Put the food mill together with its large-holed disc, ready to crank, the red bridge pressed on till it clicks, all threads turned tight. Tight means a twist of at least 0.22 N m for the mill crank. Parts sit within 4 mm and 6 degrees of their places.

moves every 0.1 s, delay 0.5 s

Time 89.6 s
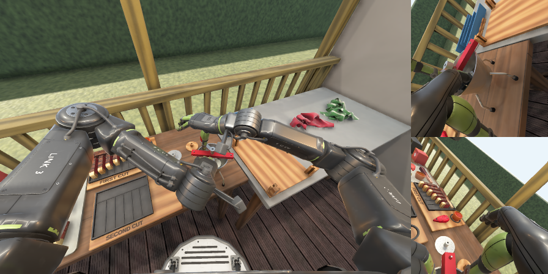C546 R488597341463590521421457544096t517487623i521604625m504607625r487607622l473603603e596581298 L498619309479597512463504407096t515512623i521396624m504394625r487394621l472396602e430557311

R498490491t501500500
R499484498
R499486500
hold
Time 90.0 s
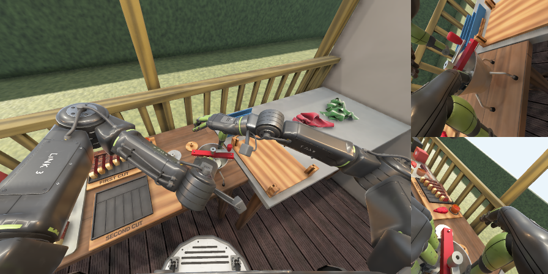C546 R502597337462590521421457544096t514488623i521604625m504607625r487607622l473603603e608578288 L498619309479597512462503407096t515512623i520395624m504394625r487394621l472396602e430557311

hold
hold
R489500486 L499494498e501493500
R481502475 L498490497i500501500
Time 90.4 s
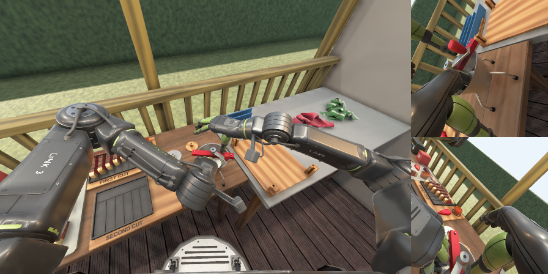C546 R503594332462590521421457544096t515488623i521604625m504607625r487607622l473603603e610577287 L498619309479597512462503407096t515512623i521394624m504394625r487394621l472396602e430557311

R484508480 L498489496
R494514493 L498491496i500499500
R504511501 L499493498
R511504507
